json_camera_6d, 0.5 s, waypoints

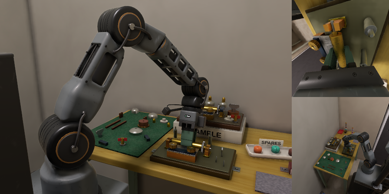R 142 152 793, -14 99 -6, 42 11 90, 25. Base. Camera 1261, -1 -97 -25
{"arm": {"position": [0.142, 0.152, 0.793], "rotation": [-0.897, -0.101, 0.430, 0.419, 0.110, 0.901], "gripper": 0.025}, "base": [0.000, 0.000, 0.000]}

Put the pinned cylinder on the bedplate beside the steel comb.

{"arm": {"position": [0.141, 0.152, 0.793], "rotation": [-0.897, -0.110, 0.428, 0.417, 0.108, 0.903], "gripper": 0.040}, "base": [0.000, 0.000, 0.000]}
